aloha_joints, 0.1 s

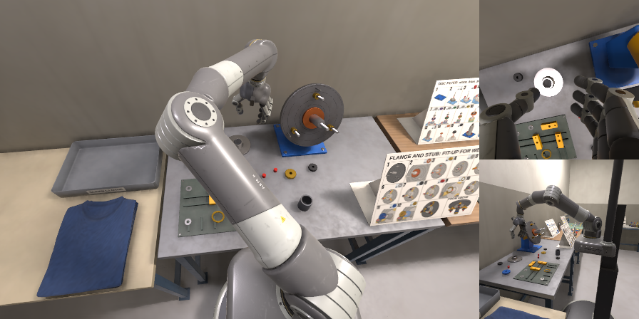R joints -53 60 -75 88 42 82 48, 708 104 1075, 20 3 -98, -20 -98 -7, 62, tips 0 -49 176, 30 36 178, 0 36 178, -30 35 178. Torso joints 834. Base. Head 0 54. Camera 14 157 1694, 59 0 -81, 0 -100 0
[-0.924, 1.042, -1.314, 1.541, 0.741, 1.433, 0.846, 0.41, 0.000, -0.049, 0.176, 0.030, 0.036, 0.178, 0.000, 0.036, 0.178, -0.030, 0.035, 0.178, 0.834, 0.000, 0.000, 0.000, -0.001, 0.940]

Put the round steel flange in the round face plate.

[-0.888, 1.118, -1.268, 1.502, 0.731, 1.508, 0.915, 0.33, 0.000, -0.041, 0.176, 0.030, 0.034, 0.178, 0.000, 0.033, 0.178, -0.030, 0.035, 0.178, 0.834, 0.000, 0.000, 0.000, -0.001, 0.940]
